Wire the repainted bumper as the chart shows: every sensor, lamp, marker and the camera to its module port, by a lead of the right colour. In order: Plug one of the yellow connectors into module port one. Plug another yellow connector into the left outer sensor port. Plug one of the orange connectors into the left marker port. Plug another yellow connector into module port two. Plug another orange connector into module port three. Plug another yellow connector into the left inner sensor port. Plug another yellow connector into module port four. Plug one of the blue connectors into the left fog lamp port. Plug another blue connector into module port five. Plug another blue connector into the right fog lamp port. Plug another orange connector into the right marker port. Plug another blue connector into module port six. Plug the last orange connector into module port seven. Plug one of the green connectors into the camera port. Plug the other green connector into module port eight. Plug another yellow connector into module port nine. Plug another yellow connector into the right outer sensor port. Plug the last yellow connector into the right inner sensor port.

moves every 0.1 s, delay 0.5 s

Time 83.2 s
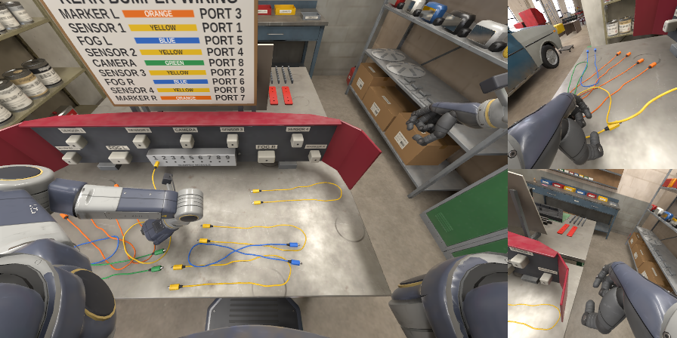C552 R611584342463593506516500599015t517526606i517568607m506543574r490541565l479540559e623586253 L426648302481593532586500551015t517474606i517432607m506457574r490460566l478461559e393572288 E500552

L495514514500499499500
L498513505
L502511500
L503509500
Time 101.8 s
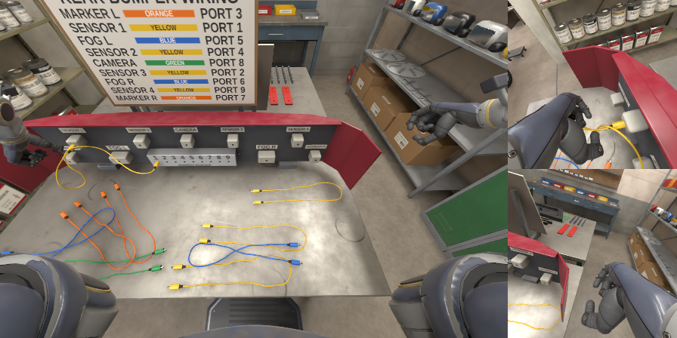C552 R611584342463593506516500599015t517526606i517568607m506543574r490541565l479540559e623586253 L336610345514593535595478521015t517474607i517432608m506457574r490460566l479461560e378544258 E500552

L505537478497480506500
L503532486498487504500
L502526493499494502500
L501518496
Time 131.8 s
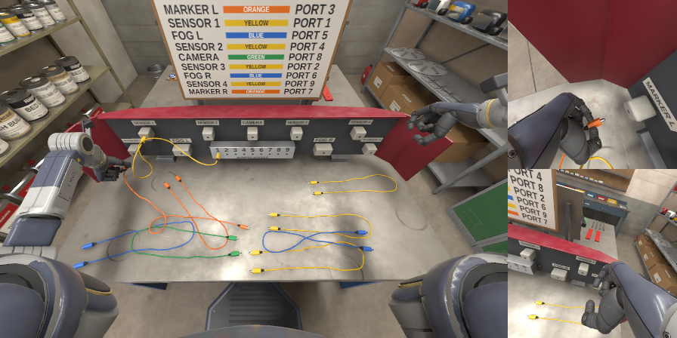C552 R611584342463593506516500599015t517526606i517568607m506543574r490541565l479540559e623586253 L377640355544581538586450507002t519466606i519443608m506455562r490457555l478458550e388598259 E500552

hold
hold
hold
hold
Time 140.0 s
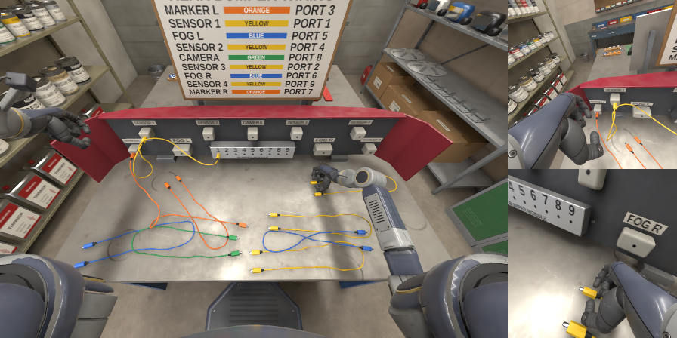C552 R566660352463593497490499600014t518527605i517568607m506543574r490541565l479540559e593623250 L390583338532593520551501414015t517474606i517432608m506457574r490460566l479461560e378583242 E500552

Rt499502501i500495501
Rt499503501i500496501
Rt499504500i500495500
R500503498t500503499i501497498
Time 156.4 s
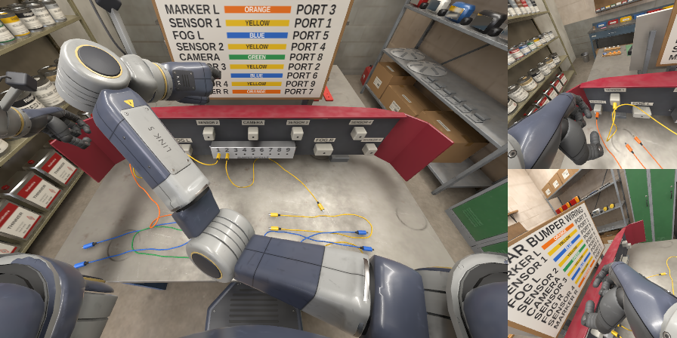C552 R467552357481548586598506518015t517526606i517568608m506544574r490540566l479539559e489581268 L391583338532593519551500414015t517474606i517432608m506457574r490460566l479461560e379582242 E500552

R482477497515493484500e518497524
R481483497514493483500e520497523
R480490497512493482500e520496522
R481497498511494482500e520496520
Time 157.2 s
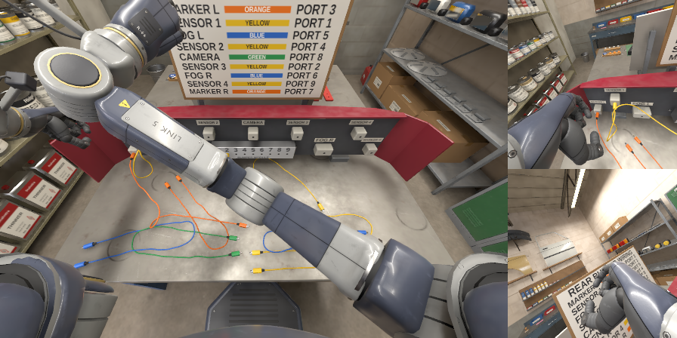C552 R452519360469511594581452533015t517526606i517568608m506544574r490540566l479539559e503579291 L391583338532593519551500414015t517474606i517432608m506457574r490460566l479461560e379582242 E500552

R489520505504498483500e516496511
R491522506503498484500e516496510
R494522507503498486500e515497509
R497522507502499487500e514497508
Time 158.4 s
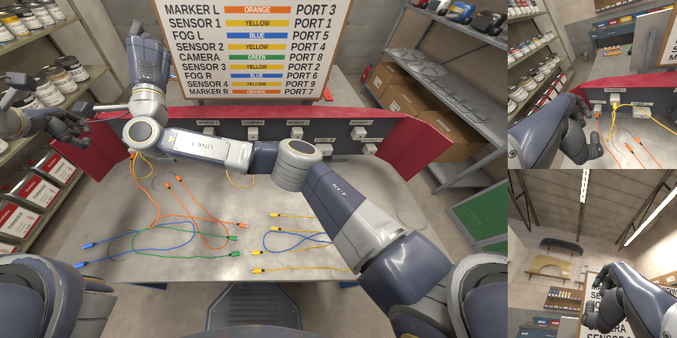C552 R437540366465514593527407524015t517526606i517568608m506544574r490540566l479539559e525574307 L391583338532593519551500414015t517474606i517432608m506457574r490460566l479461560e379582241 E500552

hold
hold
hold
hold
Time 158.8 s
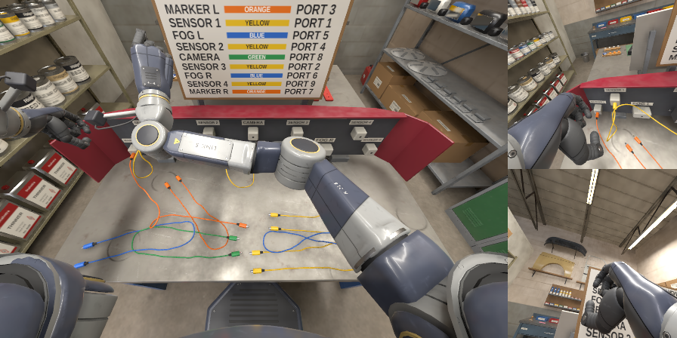C552 R437544368467517593520405524015t517526606i517568608m506544574r490540566l479539559e527574308 L391583338532593519551500414015t517474606i517432608m506457574r490460566l479461560e379582242 E500552

hold
R500498499500499499500
R498497500501497499500
R496496501501494498500
R494495502501492497500e504504501
R491494503502490497500e504504501
R489495503502488496500e506502502
R489494502502487495500e508503502
R489494500502485494500e509504502
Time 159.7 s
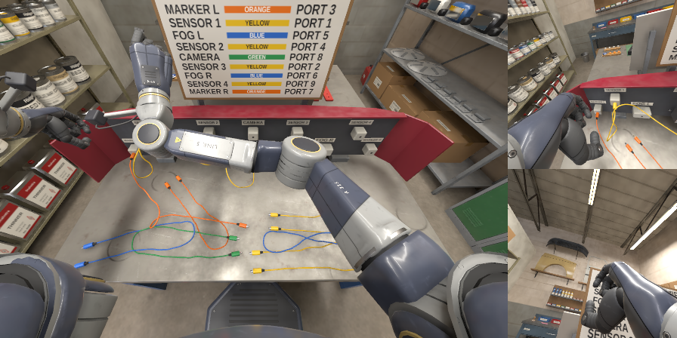C552 R436544368464516592518405524015t517526606i517568608m506544574r490540566l479539559e527573308 L391583338532593519551500414015t517474606i517432608m506457574r490460566l479461560e379582242 E500552

R490495498503484493500e510503503
R492496498503483492500e512504503
R493498496503482492500e512503503
R495500494503482491500e512504502
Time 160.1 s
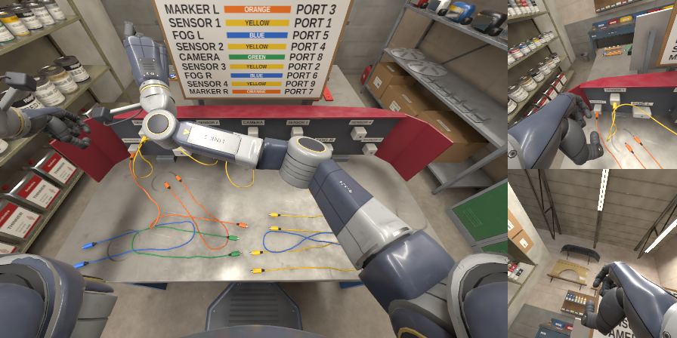C552 R430542370451517585508403524015t517526606i517568608m506544574r490540566l479539559e530574309 L391583338532593519551500414015t517474606i517432608m506457574r490460566l479461560e379582242 E500552

R498502492503481490500e512504502
R502504490503481489500e513504502
R506507490502483489500
R509509488502483489500
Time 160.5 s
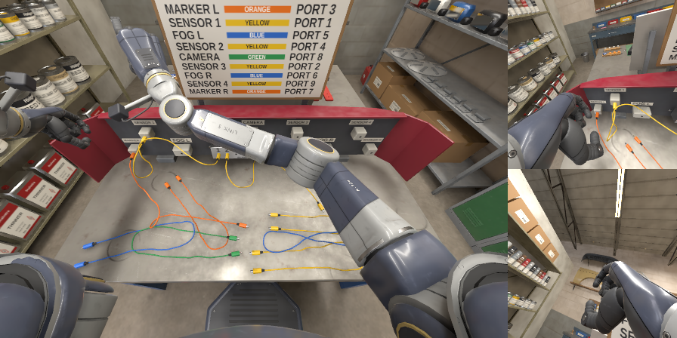C552 R425540369434521572492402520015t517526606i517568608m506544574r490540566l479539559e535576310 L391583338532593519551500414015t517474606i517432608m506457574r490460566l479461560e379582242 E500552

R512510488502484489500
R515512488501485489500e510505500
R516512488501486489500e509504500
R516513489501488490500e507504500
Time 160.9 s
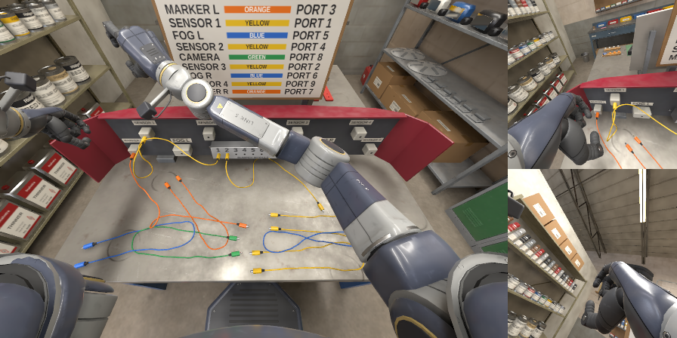C552 R423543366421530553472405511015t517526606i517568608m506544574r490540566l479539559e540577311 L391583338532593519551500414015t517474606i517432608m506457574r490460566l479461560e379582241 E500552

R517512491500490491500e506503500
R516510492500491492500e505502500
R514509493500492493500e504501500
R512507494500494494500e502500500
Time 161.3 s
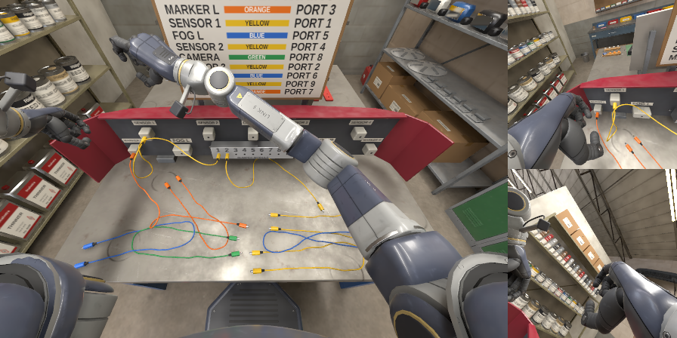C552 R428549361416542535455411501015t517526606i517568608m506544574r490540566l479539559e546580312 L391583338532593519551500414015t517474606i517432608m506457574r490460566l479461560e379582241 E500552

R509504495500496496500
R505502497
hold
hold
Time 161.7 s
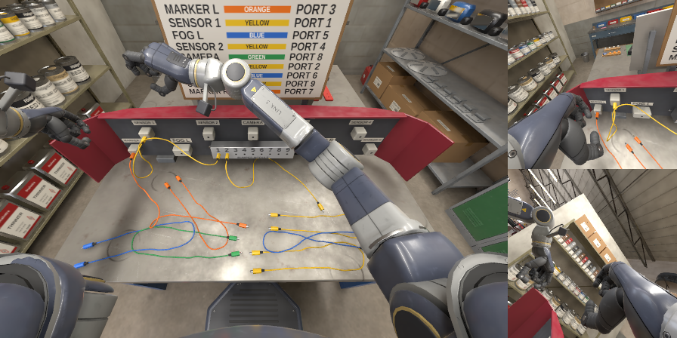C552 R435554357418553523444417493015t517526606i517568608m506544574r490540566l479539559e550581312 L391583338532593519551500414015t517474606i517432608m506457574r490460566l479461560e379582241 E500552

hold
R501500498
R500504494501498498500
R496513485502494494500
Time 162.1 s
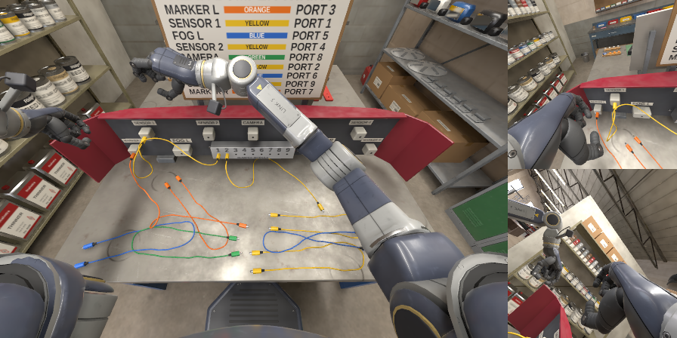C552 R437556356420557519441420490015t517526606i517568608m506544574r490540566l479539559e551581312 L391583338532593519551500414015t517474606i517432608m506457574r490460566l479461560e379582241 E500552

R492526474504490489500
R492540463506485483500e498492502
R496553453508479478500e498488503
R505563448508475475500e497486504
R516569446508472472500e496485503
R530570447507469470500e494484503
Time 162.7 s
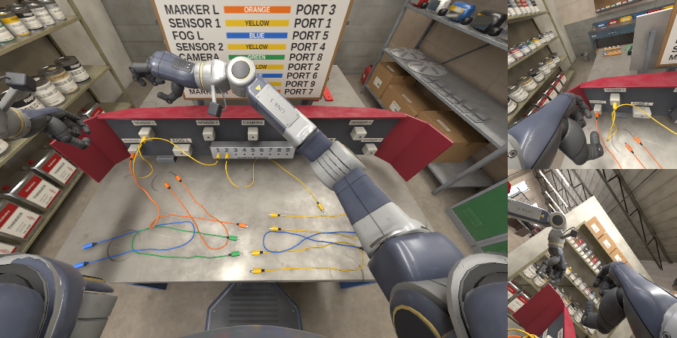C552 R436559353422560517438423487015t517526606i517568608m506544574r490540566l479539559e551581312 L391583338532593519551500414015t517474606i517432608m506457574r490460566l479461560e379582241 E500552

R544567452505468469500e493483503
R556560460503468469500e494483502
R563549468501470470500e492483502
R565537476499472471500e492483501
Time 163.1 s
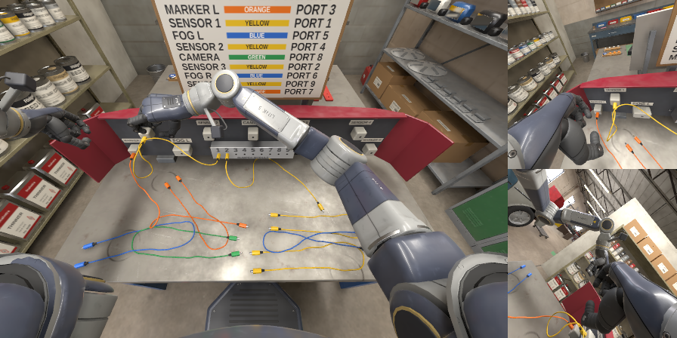C552 R435583334441580504426447459015t517526606i517568608m506544574r490540566l479539559e550577313 L391583338532593519551500414015t517474606i517432608m506457574r490460566l479461560e379582241 E500552

R562525484497476474500e490487501
R554515490496480478500e492489500
R544508494496485482500e492490500
R532503496496490487500e493493500
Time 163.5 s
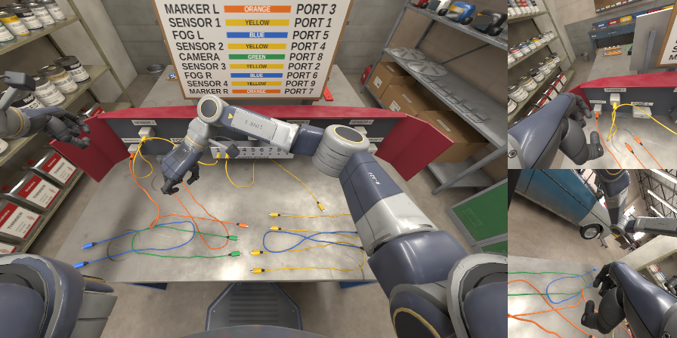C552 R454613313483598494438484423015t517526606i517568608m506544574r490540566l479539559e549570314 L391583338532593519551500414015t517474606i517432608m506457574r490460566l479461560e379582242 E500552

R519500498498494492500
hold
hold
hold
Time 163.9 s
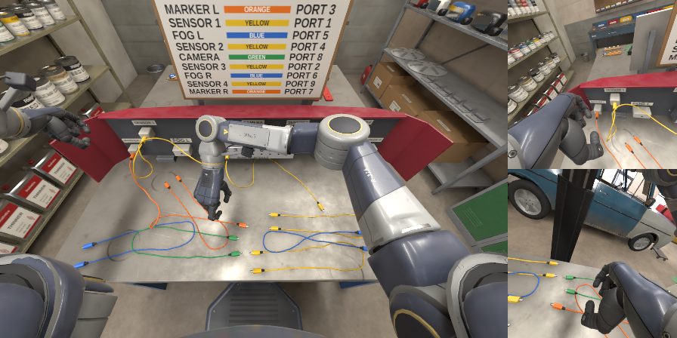C552 R482625305523597492468500405015t517526606i517568608m506544574r490540566l479539559e547564315 L391583338532593519551500414015t517474606i517432608m506457574r490460566l479461560e379582241 E500552

hold
hold
R501500499
hold
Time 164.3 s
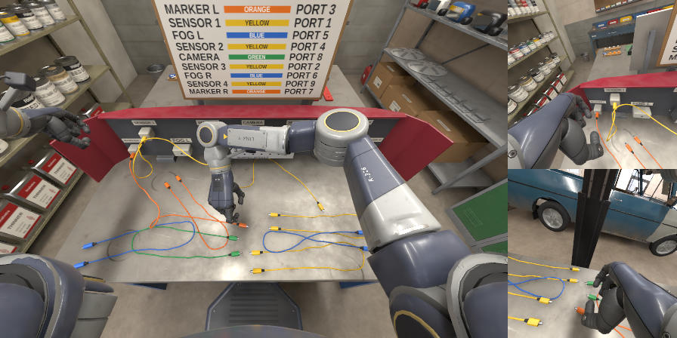C552 R491626305536593492478500403015t517526606i517568608m506544574r490540566l479539559e546562315 L391583338532593519551500414015t517474606i517432608m506457574r490460566l479461560e379582242 E500552

hold
R498504499
R494510500
R490519501
R487525502
R486530502
R488531501500500501500
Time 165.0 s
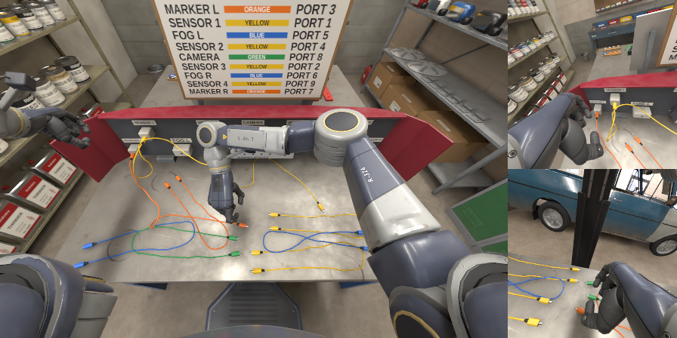C552 R491626305537593492478500403015t517526606i517568608m506544574r490540566l479539559e546562315 L391583338532593519551500414015t517474606i517432608m506457574r490460566l479461560e379582241 E500552

R494526500
R499520500
R501513499
R500508499
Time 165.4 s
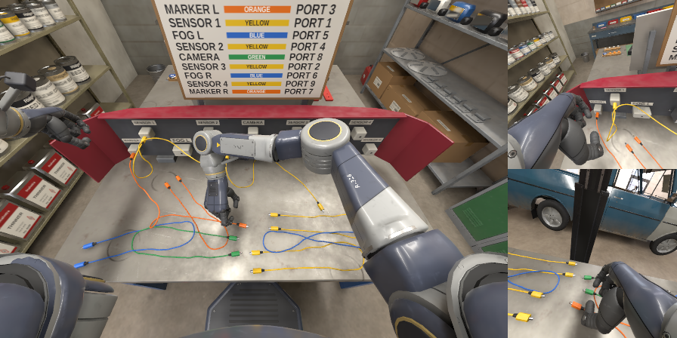C552 R486635306537593491477500403015t517526606i517568608m506544574r490540566l479539559e539567313 L391583338532593519551500414015t517474606i517432608m506457574r490460566l479461560e379582241 E500552

hold
hold
R501499499
hold
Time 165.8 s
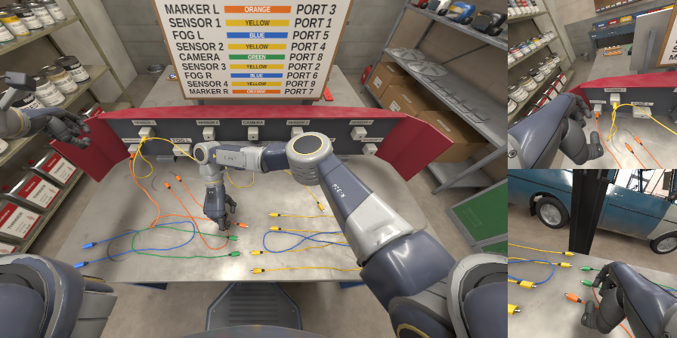C552 R483646306536593491477499403015t517526606i517568608m506544574r490540566l479539559e533573310 L391583338532593519551500414015t517474606i517432608m506457574r490460566l479461560e379582242 E500552

R502500499
R506504498500501500500
R511509497
R515515496
R518519496500501500500
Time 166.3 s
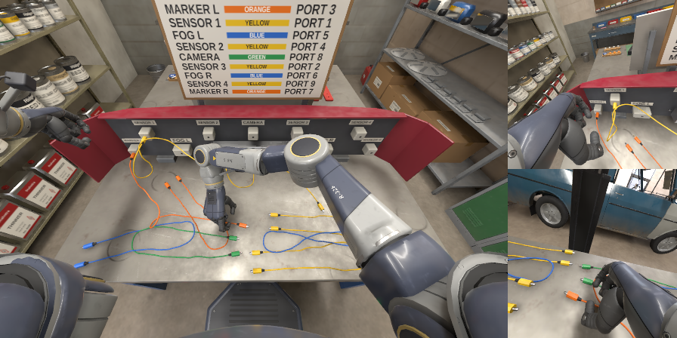C552 R483648306536593491478500403015t517526606i517568608m506544574r490540566l479539559e532575310 L391583338532593519551500414015t517474606i517432608m506457574r490460566l479461560e379582242 E500552

R515520496
R508518498
R504513498
R502509498
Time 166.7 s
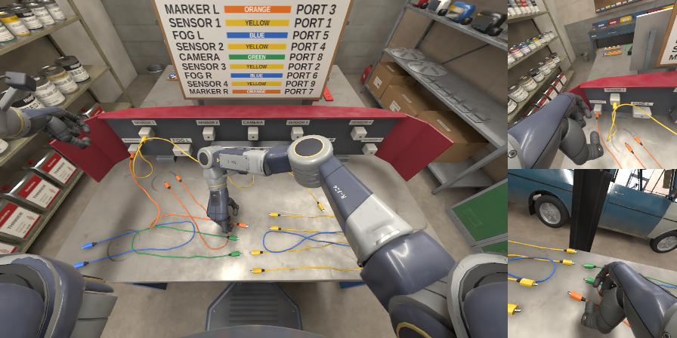C552 R486650306536593491477500403015t517526606i517568608m506544574r490540566l479539559e535576310 L391583338532593519551500414015t517474606i517432608m506457574r490460566l479461560e379582242 E500552

hold
R502502499
R502502499t499500501
hold
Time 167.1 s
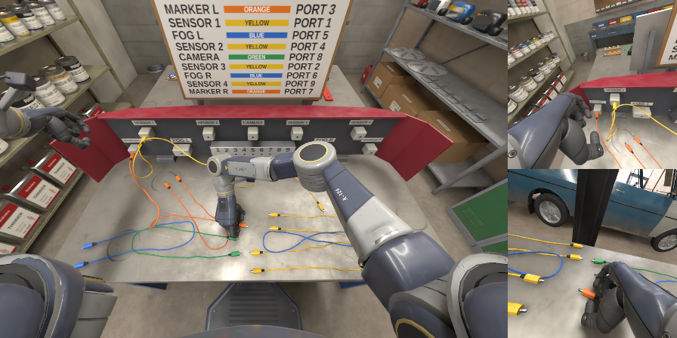C552 R491659305536593490476499403015t517526606i517568608m506544574r490540566l479539559e538580310 L391583338532593519551500414015t517474606i517432608m506457574r490460566l479461560e379582241 E500552

Rt500504501i500496501
hold
Rt500504500i501495500
Rt499503500i500495500
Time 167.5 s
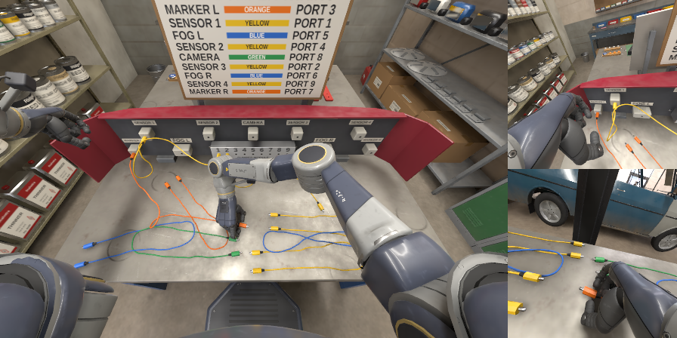C552 R491660305536593491476500403015t518526606i517568607m506544574r490540566l479539559e538581310 L391583338532593519551500414015t517474606i517432608m506457574r490460566l479461560e379582242 E500552

Ri500495500
Rt499502501i500495501
Rt499503501i500496501
Ri500498500
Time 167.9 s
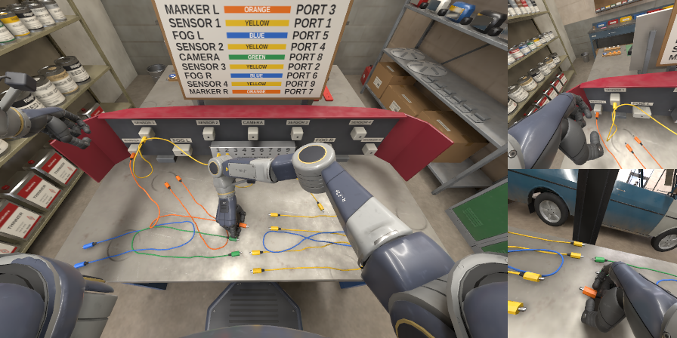C552 R491660305536593491476500403011t518529606i518565608m506544574r490540566l479539559e538581310 L391583338532593519551500414015t517474606i517432608m506457574r490460566l479461560e379582242 E500552

Rt500506497i501494496m500500499r500500499l500500499
Rt501513493i503487492m500500497r500500497l500500497
Rt502518489i504482488l501500497
R501498498t502517491m500500497r500500497
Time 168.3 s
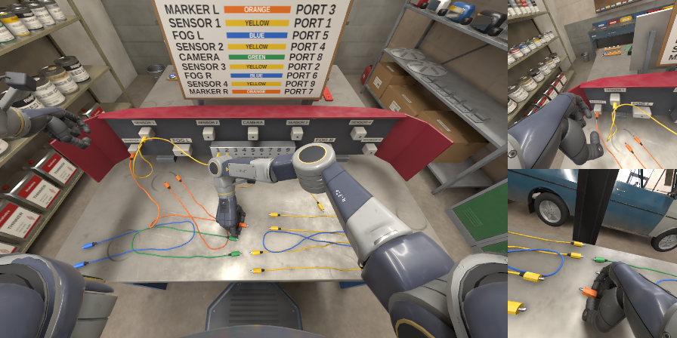C552 R491660305536593491476499403005t518531606i518559608m506544574r490540566l479539559e538581310 L391583338532593519551500414015t517474606i517432608m506457574r490460566l479461560e379582242 E500552

R501494498t502519490i503482489m500500497r500500497l501501498
R501483499t502517492i503483491m500500497r500500497l500500498
R501473499t501512494i503487493m500500497r500500497l500500498
R501465499t501508496i502491495m500500497r500500497l500500498
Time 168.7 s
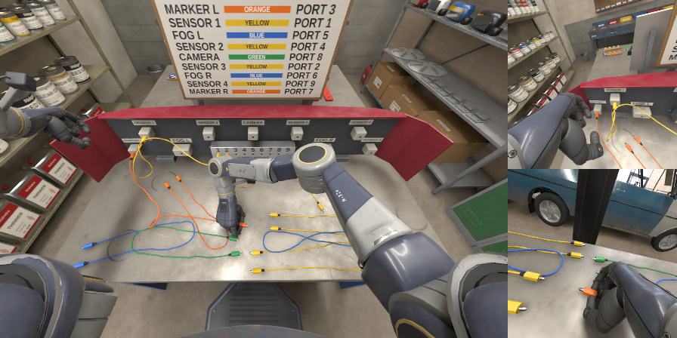C552 R491660305536593491476500403002t518534605i520557607m507544572r490540564l478539557e538581310 L391583338532593519551500414015t517474606i517432608m506457574r490460566l479461560e379582242 E500552

R501462499i502491495m500500497l500501498
R501469499t500508496m500500497r500501498l500501498
R501479499500500499500
R501489499m500501498l500501499
